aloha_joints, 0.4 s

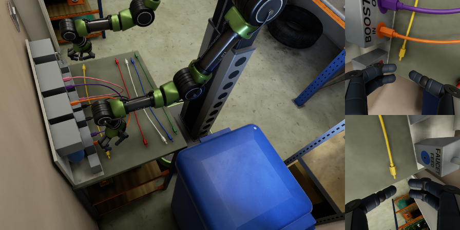R joints 9 19 66 -7 -111 10, 555 -337 72, 20 -26 -94, 94 -23 26, 22, tips 0 -20 130, 12 19 131, -12 19 131. L joints -4 17 70 -2 -111 17, 562 220 74, 26 21 -94, -94 -15 -30, 23, tips 0 21 130, 12 -19 130, -12 -20 131. Torso joints 767. Base. Camera 640 678 1084, -33 -42 -84, -89 43 14
[-0.075, 0.305, 1.214, -0.039, -1.937, 0.305, 0.18, 0.000, 0.021, 0.130, 0.012, -0.019, 0.130, -0.012, -0.020, 0.131, 0.150, 0.338, 1.155, -0.124, -1.940, 0.175, 0.17, 0.000, -0.020, 0.130, 0.012, 0.019, 0.131, -0.012, 0.019, 0.131, 0.767, 0.000, 0.000, 0.000]

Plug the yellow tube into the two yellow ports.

[-0.090, 0.269, 1.257, -0.169, -1.888, -0.041, 0.18, 0.000, 0.020, 0.129, 0.012, -0.019, 0.130, -0.012, -0.019, 0.131, 0.150, 0.339, 1.154, -0.124, -1.940, 0.174, 0.17, 0.000, -0.020, 0.130, 0.012, 0.019, 0.130, -0.012, 0.019, 0.130, 0.767, 0.000, 0.000, -0.001]
